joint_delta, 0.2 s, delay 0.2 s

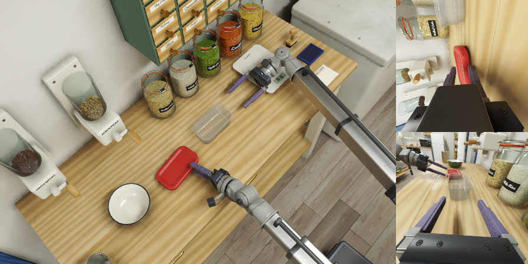R joints 16 235 238 75 -98 88, 920 -176 58, 12 96 -25, 99 -12 0, 80. L joints -5 87 87 -26 -23 -62, 844 144 35, 93 9 -35, -35 -3 -94, 29. Torso joints 529. Camera 396 427 1262, 39 -28 -88, -71 -70 -9

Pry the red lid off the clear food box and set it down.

L491479479430524567500
